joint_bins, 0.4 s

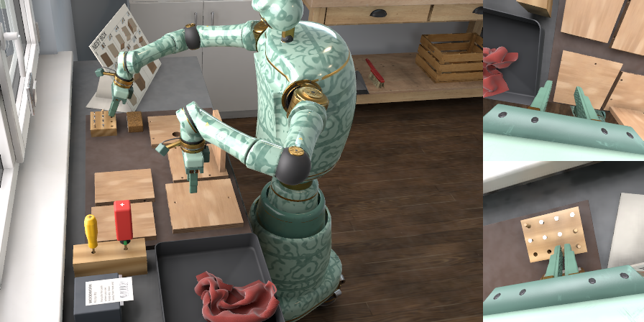R joints 82 39 -77 81 88 -86 66, 644 -251 70, 35 1 -94, 2 -100 0, 6. L joints 110 72 -93 118 135 -116 86, 425 340 193, 0 0 -100, 0 -100 0, 44. Torso joints 276. Base. Camera 585 1600 1215, -18 -78 -59, -98 19 6

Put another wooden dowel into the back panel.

136 133 132 145 143 116 116 1 128 128 128 128 128 128 128 102 128 128 128 128
